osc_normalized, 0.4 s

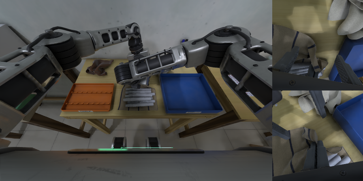R 437 -44 49, 50 -41 -77, -37 -90 24, 2. L 497 -43 59, -28 -30 -91, -9 -94 34, 80. Base. Head 0 56. Camera 111 0 441, 56 0 -83, 0 -100 0

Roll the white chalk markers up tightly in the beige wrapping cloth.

[0.000, 0.000, 0.000, 0.000, 0.000, 0.000, 0.34, 0.000, 0.000, 0.000, 0.000, 0.000, 0.000, -0.46, 0.000, 0.000, 0.000, 0.000, 0.000]
